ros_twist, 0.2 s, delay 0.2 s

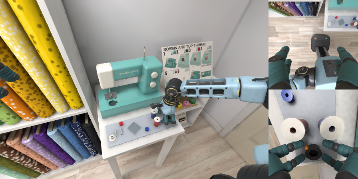R 426 -295 19, 0 3 -100, 99 -16 -1, 36, tips 19 -26 111, 19 26 111, -19 26 111, -19 -26 111. L 302 173 467, 0 0 -100, 0 -100 0, 112, tips 19 66 131, 19 -66 131, -19 -66 131, -19 66 131. Base. Head -18 42. Camera 132 -27 561, 71 -23 -67, -31 -95 0

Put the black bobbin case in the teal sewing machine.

right_twist: {linear: {x: -0.003, y: 0.002, z: -0.002}, angular: {x: 0.00, y: 0.00, z: 0.00}}
right_gripper: {position: 0.035}
right_thumb: {thumb_x: 0.000, thumb_y: 0.008, thumb_z: -0.005}
right_index: {index_x: 0.000, index_y: -0.005, index_z: -0.003}
right_middle: {middle_x: 0.000, middle_y: -0.005, middle_z: -0.003}
right_ring: {ring_x: 0.000, ring_y: 0.005, ring_z: -0.003}
left_twist: {linear: {x: 0.000, y: 0.000, z: 0.000}, angular: {x: 0.00, y: 0.00, z: 0.00}}
left_gripper: {position: 0.112}
left_thumb: {thumb_x: 0.000, thumb_y: 0.000, thumb_z: 0.000}
left_index: {index_x: 0.000, index_y: 0.000, index_z: 0.000}
left_middle: {middle_x: 0.000, middle_y: 0.000, middle_z: 0.000}
left_ring: {ring_x: 0.000, ring_y: 0.000, ring_z: 0.000}
cmd_vel: {linear: {x: 0.000, y: 0.000}, angular: {z: 0.00}}
head: {pan: 0.00, tilt: 0.00}
